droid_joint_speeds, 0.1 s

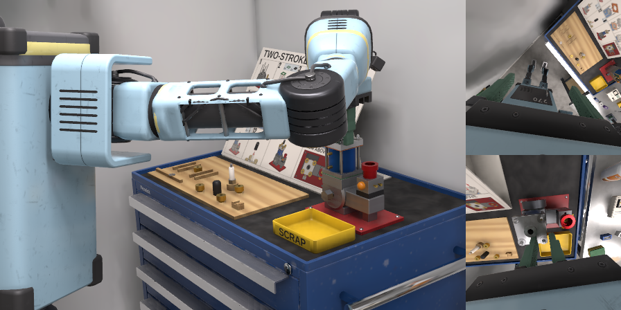R joints 88 91 -63 102 -87 104 -141, 336 -552 167, 0 0 -100, -45 -89 0, 23. L joints 163 -2 -117 58 -25 105 -126, 361 -10 478, 0 0 -100, 0 -100 0, 110. Torso joints 507. Base. Camera -997 -889 558, 88 37 -29, 37 -93 -6

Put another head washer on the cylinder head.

[0.00, 0.00, 0.00, 0.00, 0.00, 0.00, 0.00, 0.74, 0.00, 0.00, 0.00, 0.00, 0.00, 0.00, 0.00, 0.00, 0.000, 0.000, 0.000, 0.00]
